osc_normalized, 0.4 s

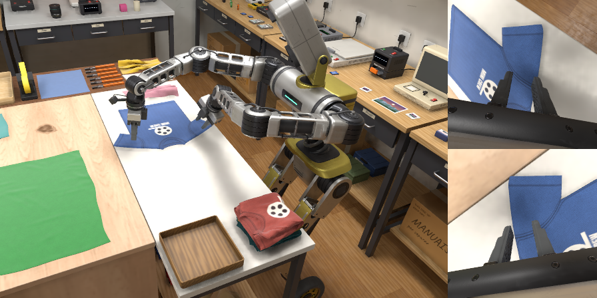R 609 -300 913, 11 -1 -99, -35 -94 -3, 32. L 332 -278 918, 16 -51 -85, -25 81 -53, 32. Base. Camera 905 961 1767, -39 -71 -58, -89 45 5

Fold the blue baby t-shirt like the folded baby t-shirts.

[0.001, -0.034, -0.171, -0.024, 0.043, -0.007, 0.42, 0.005, -0.096, -0.141, 0.000, 0.014, -0.001, 0.41, 0.000, 0.000, 0.000]
